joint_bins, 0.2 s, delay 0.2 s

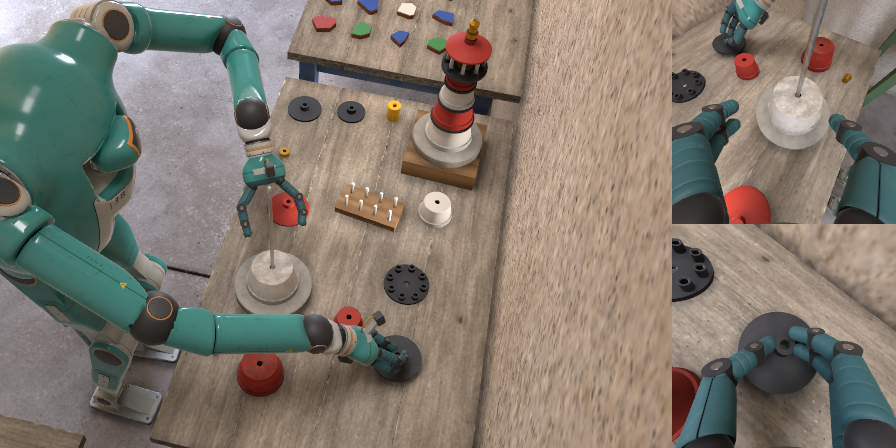R joints 76 32 -75 42 83 -21 69, 755 -140 35, 67 33 -66, 62 -75 26, 16, tips 0 -18 145, 12 13 146, -12 17 147. L joints 47 53 -44 123 -124 51 -82, 450 38 143, 38 -67 -64, -87 -49 0, 100, tips 0 60 145, 12 -57 147, -12 -58 147. Torso joints 468. Base. Camera 730 -881 1504, -9 57 -82, 97 22 4

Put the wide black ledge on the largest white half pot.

137 141 122 153 121 120 145 1 128 129 128 128 127 128 128 126 127 136 138 135 111 161 128 102 203 128 128 128 128 128 128 128 128 128 128 128 128 128
